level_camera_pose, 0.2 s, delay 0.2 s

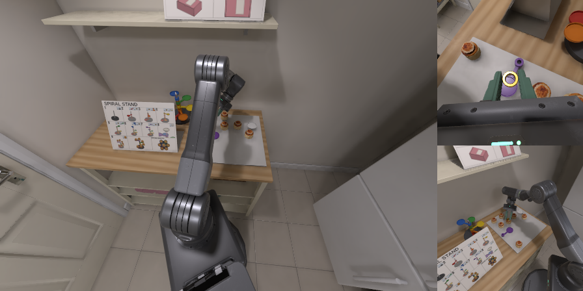R -31 567 711, -59 75 -30, -45 1 89, 27. Base. Head -24 50. Camera 1578, 0 77 64, 100 0 0
R492642428441575470455501589027 B500500500 E500500

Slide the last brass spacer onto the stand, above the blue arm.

R468633446433574492488500599000
